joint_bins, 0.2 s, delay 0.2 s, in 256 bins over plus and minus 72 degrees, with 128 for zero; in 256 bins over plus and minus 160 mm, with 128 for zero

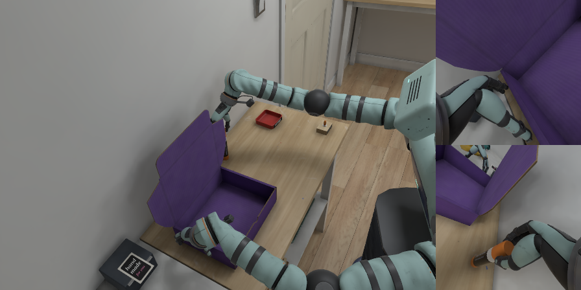R joints 94 40 -16 38 93 -98 -5, 764 -254 900, 0 0 -100, 76 65 0, 25, tips 13 19 105, 18 58 106, 4 56 105. L joints 89 41 -43 54 84 -76 27, 772 184 821, 0 0 -100, -94 34 0, 81, tips 13 10 103, 18 -89 104, 4 -90 105. Torso joints 105. Base. Camera 495 679 1723, 22 -70 -67, -97 -19 -12

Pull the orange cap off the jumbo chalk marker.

129 129 128 131 130 124 132 27 129 133 126 128 125 127 128 126 128 128 128 128 128 128 128 128 255 128 128 128 128 128 128 128 128 128 128 128 128 128
